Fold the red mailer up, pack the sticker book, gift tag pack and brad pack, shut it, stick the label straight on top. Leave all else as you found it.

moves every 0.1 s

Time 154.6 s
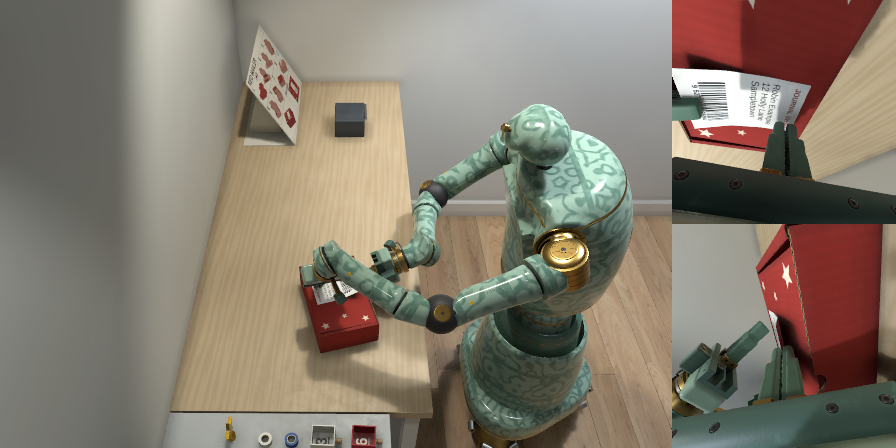C545 R501826516408531476530595508000e568821599 L479826513481591538405492471002e553791463

L500509500
L501506500
hold
hold
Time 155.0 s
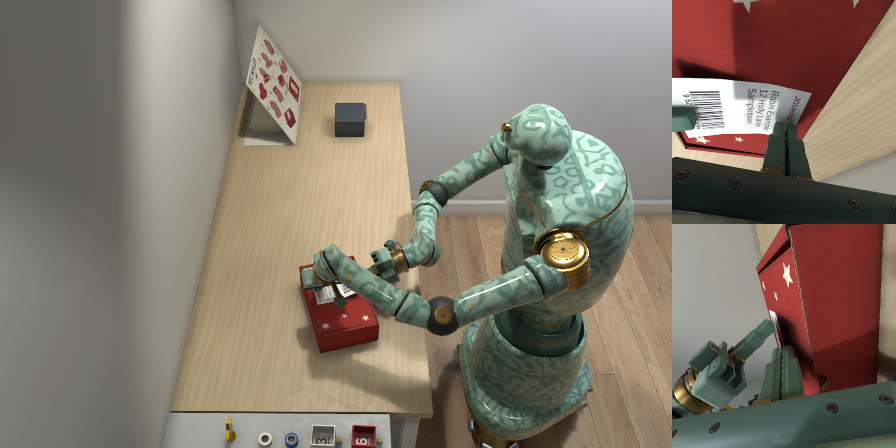C545 R501826516408531476530595508000e568821599 L478828513480590538405492471002e554793463

hold
R501498500
R501497500500500500510
R501497500
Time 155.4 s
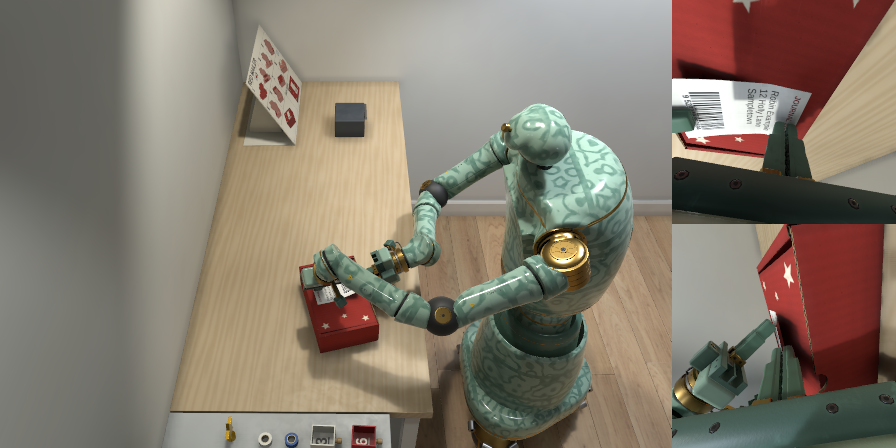C545 R501826516408531476530595508011e568821599 L478828513480590538405492471002e554793463

hold
hold
R502499501
R514498504501500498500
